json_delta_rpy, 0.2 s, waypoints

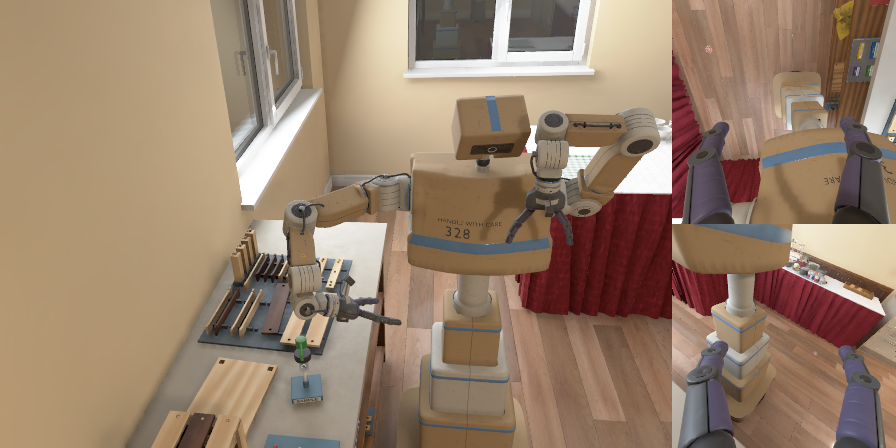R 324 -261 280, -38 85 -36, 85 47 22, 126, tips 0 -74 146, 0 74 147. L 251 131 480, 0 0 -100, 0 -100 0, 126, tips 0 75 146, 0 -74 147. Base. Camera 1533 -145 1271, -85 -17 -50, -16 99 -6

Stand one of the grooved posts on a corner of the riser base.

{"right": {"position": {"x": -43.1, "y": -49.4, "z": -30.3}, "rotation": {"roll": 3.9, "pitch": 12.6, "yaw": -12.2}, "index": {"index_x": 0.0, "index_y": -0.1, "index_z": 0.0}}, "left": {"position": {"x": 0.0, "y": 0.2, "z": -0.1}}}
